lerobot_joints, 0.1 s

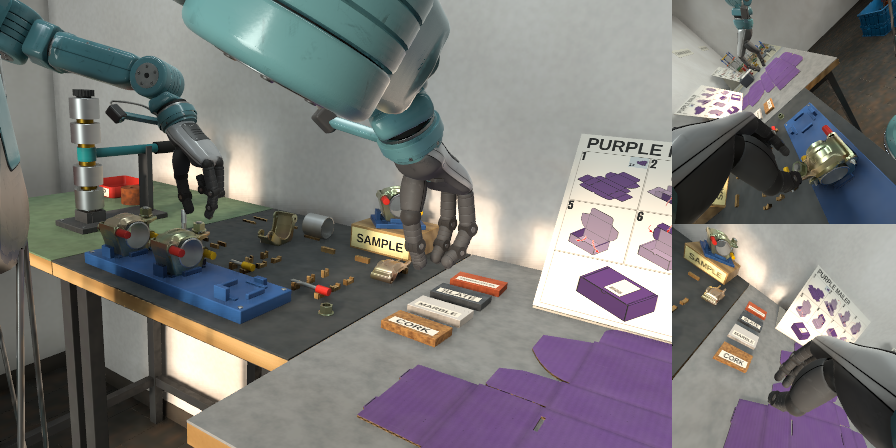R joints 55 49 -69 103 33 -64 58, 520 -242 147, 0 0 -100, 100 0 0, 17, tips 15 31 124, 21 62 126, 4 63 125. L joints 54 55 -75 106 77 -43 -23, 416 178 117, 0 0 -100, -39 92 0, 16, tips 14 -25 124, 16 -69 126, 6 -44 72. Torso joints 400. Base. Camera 76 -669 335, 57 78 -25, 82 -57 6
{"right_j1.pos": 55.0, "right_j2.pos": 49.5, "right_j3.pos": -69.0, "right_j4.pos": 103.3, "right_j5.pos": 33.5, "right_j6.pos": -64.1, "right_j7.pos": 58.0, "right_grip.pos": 17, "right_thumb_x.pos": 15.0, "right_thumb_y.pos": 31.3, "right_thumb_z.pos": 124.0, "right_index_x.pos": 21.2, "right_index_y.pos": 62.4, "right_index_z.pos": 125.6, "right_middle_x.pos": 3.9, "right_middle_y.pos": 63.2, "right_middle_z.pos": 125.5, "left_j1.pos": 53.9, "left_j2.pos": 55.3, "left_j3.pos": -75.5, "left_j4.pos": 106.2, "left_j5.pos": 77.1, "left_j6.pos": -43.2, "left_j7.pos": -23.1, "left_grip.pos": 17, "left_thumb_x.pos": 14.4, "left_thumb_y.pos": -25.4, "left_thumb_z.pos": 124.2, "left_index_x.pos": 15.6, "left_index_y.pos": -68.9, "left_index_z.pos": 125.5, "left_middle_x.pos": 6.1, "left_middle_y.pos": -44.3, "left_middle_z.pos": 71.8, "t1.pos": 399.8, "forward.pos": 0.0, "left.pos": 0.0, "turn_left.pos": 0.0}

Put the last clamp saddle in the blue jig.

{"right_j1.pos": 55.0, "right_j2.pos": 49.5, "right_j3.pos": -69.0, "right_j4.pos": 103.3, "right_j5.pos": 33.5, "right_j6.pos": -64.1, "right_j7.pos": 58.0, "right_grip.pos": 18, "right_thumb_x.pos": 15.1, "right_thumb_y.pos": 31.0, "right_thumb_z.pos": 124.0, "right_index_x.pos": 21.1, "right_index_y.pos": 62.7, "right_index_z.pos": 125.5, "right_middle_x.pos": 3.9, "right_middle_y.pos": 63.8, "right_middle_z.pos": 125.4, "left_j1.pos": 54.6, "left_j2.pos": 55.8, "left_j3.pos": -75.0, "left_j4.pos": 107.2, "left_j5.pos": 77.4, "left_j6.pos": -44.2, "left_j7.pos": -22.4, "left_grip.pos": 17, "left_thumb_x.pos": 14.6, "left_thumb_y.pos": -25.4, "left_thumb_z.pos": 124.2, "left_index_x.pos": 15.6, "left_index_y.pos": -68.4, "left_index_z.pos": 125.5, "left_middle_x.pos": 6.1, "left_middle_y.pos": -44.4, "left_middle_z.pos": 73.7, "t1.pos": 399.8, "forward.pos": 0.1, "left.pos": 0.0, "turn_left.pos": 0.0}
